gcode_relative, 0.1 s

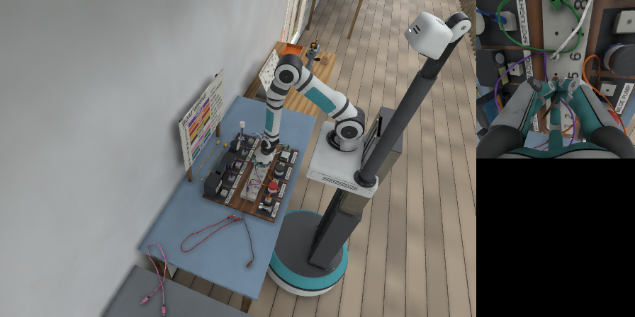R 427 -2 903, 18 -13 -97, -58 78 -22, 1, tips 0 -8 144, 8 -2 145, 5 7 145, -5 7 145, -8 -3 145. Base. Camera 182 1066 2196, 22 -62 -76, -93 -38 4

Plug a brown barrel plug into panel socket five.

G91 G1 X0.2 Y0.2 Z-3.1 A0.0 B0.0 C0.0 S35.7
